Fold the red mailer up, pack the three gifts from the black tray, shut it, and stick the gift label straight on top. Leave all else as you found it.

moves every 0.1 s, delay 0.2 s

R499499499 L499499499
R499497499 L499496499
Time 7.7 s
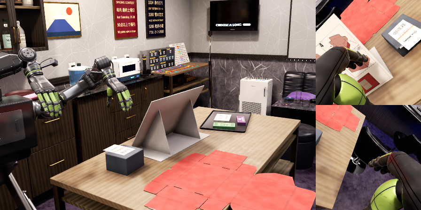C515 R390582548500600501573501432096t515488623i521606624m504606625r487607622l472604602e314553518 L443599619499600500426500568096t515512623i521394624m504394625r487393622l472396602e400580700

R499491500e501492501 L499490499e500493500
R499483500e501483501 L499483500e501486501
R499476499e500478501 L499477500e500479501
R499473499e500477503 L499473499e499475499
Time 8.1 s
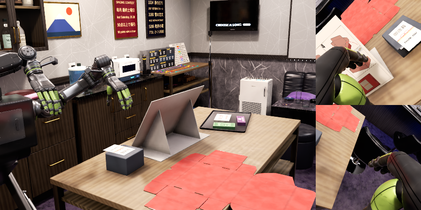C515 R390579548500600501573501432096t515488623i521606624m504606625r487607622l472604602e314552518 L443596618499600500427500568096t515512623i521394624m504394625r487393622l472396602e400579700

R498476500e501479502 L499475499e499477499
R498480500e501480501 L499479500e500482500
R499482499e501481500 L499481500e501484501
R499479499e501480501 L499479499e501481500
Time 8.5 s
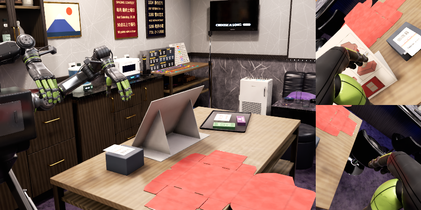C515 R390569548500600501573501432096t515488623i521606624m504606625r487607622l472604602e314542519 L443586618499600500426500568096t515512623i521394624m504394625r487393622l472396602e399568700

R499478500e501479501 L499478499e500480500
R498479500e501479501 L499479499e501481500
R498483500e501481499 L499483500e502485501
R499491499e501487498 L498490500e502492502
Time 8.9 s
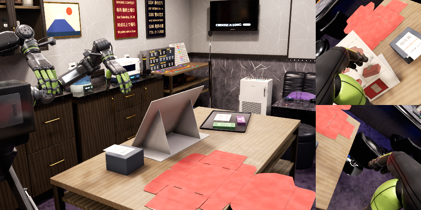C515 R390560548500600501573501432096t515488623i521606624m504606625r487607622l472604602e314534519 L444577618499600500426500568096t515512623i521394624m504394625r487393622l472396602e400560700

hold
hold
hold
hold
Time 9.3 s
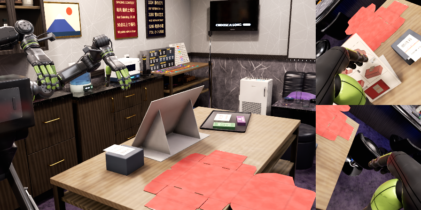C515 R390557548500600501573501432096t515488623i521606624m504606625r487607622l472604602e314528518 L443574618499600500426500568096t515512623i521394624m504394625r487393622l472396602e400555700

hold
Rt500499499i500502499
Rt500492497i500509496m500505498r500502499
Rt498485492i500517490m500512493r500509495l499505497
Rt499480487i500522484m500520486r500516490l499511492
